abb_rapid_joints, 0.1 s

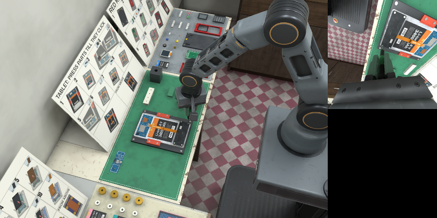R joints 1 24 121 0 35 -121, 444 -10 110, 0 0 -100, 86 51 0, 13. Torso joints 522. Base. Camera 294 742 1121, 19 -57 -80, -96 -30 -1
MoveAbsJ [1.4,24.3,120.9,-0.5,34.5,-121.3], vmax, fine, tool0;
g_MoveTo 12.8;
Set_torso [521.8];
Set_base [0.0,0.0,0.0];

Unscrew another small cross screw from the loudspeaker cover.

MoveAbsJ [1.7,24.6,120.9,0.6,34.3,-150.5], vmax, fine, tool0;
g_MoveTo 7.0;
Set_base [0.1,0.0,0.0];
